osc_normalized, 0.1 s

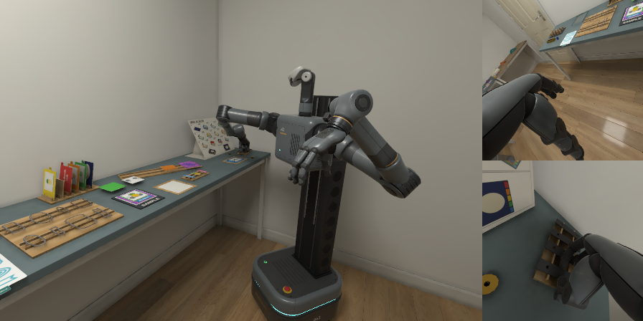R 54 -691 815, -2 5 -100, -77 -63 -2, 6, tips 17 30 108, 25 60 108, 6 44 68, -13 40 60. L 386 468 1045, 0 0 -100, -100 0 0, 96, tips 17 13 122, 29 -106 123, 6 -107 125, -18 -107 121. Base. Camera 830 963 1257, -40 -88 -27, -91 41 3

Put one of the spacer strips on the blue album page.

[0.000, 0.000, 0.044, 0.000, 0.000, 0.000, 1.00, 0.000, 0.000, 0.000, 0.000, 0.000, 0.000, 0.000, 0.000, 0.000, 0.000, 0.000, 0.000, 0.000, 0.000, 0.000, 0.000, 0.000, 0.000, -1.00, 0.000, 0.000, 0.000, 0.000, 0.000, 0.000, 0.000, 0.000, 0.000, 0.000, 0.000, 0.000, 0.000, 0.000, 0.000]
